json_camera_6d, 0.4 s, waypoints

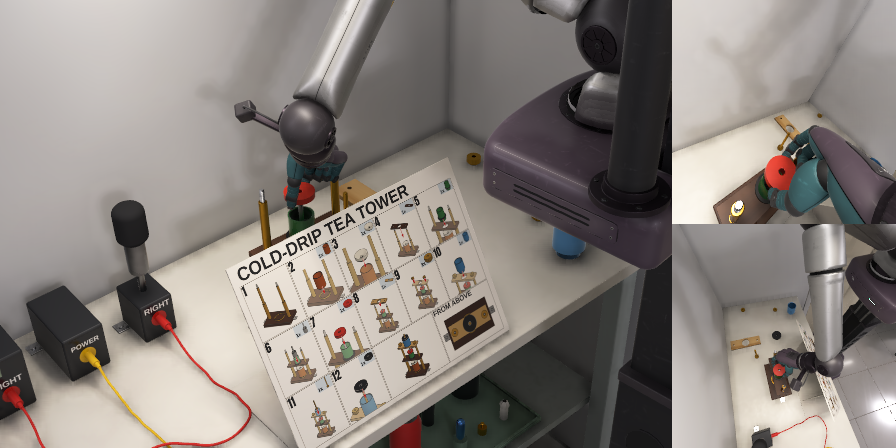R -58 -53 1675, -22 73 65, 35 -56 75, 28, tips 14 17 124, 15 75 125, 7 45 63, -10 43 56, -22 42 51. Base. Camera 1170, -5 -81 -59
{"arm": {"position": [-0.058, -0.053, 1.675], "rotation": [-0.910, -0.392, 0.135, 0.354, -0.564, 0.746], "gripper": 0.028, "thumb": [0.014, 0.017, 0.124], "index": [0.015, 0.075, 0.125], "middle": [0.007, 0.045, 0.063], "ring": [-0.010, 0.043, 0.056], "little": [-0.022, 0.042, 0.051]}, "base": [0.000, 0.000, 0.000]}

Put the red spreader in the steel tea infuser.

{"arm": {"position": [-0.058, -0.044, 1.681], "rotation": [-0.910, -0.392, 0.135, 0.354, -0.564, 0.746], "gripper": 0.013, "thumb": [0.015, 0.029, 0.122], "index": [0.016, 0.064, 0.123], "middle": [0.007, 0.045, 0.062], "ring": [-0.010, 0.044, 0.055], "little": [-0.022, 0.042, 0.051]}, "base": [0.000, 0.000, 0.000]}
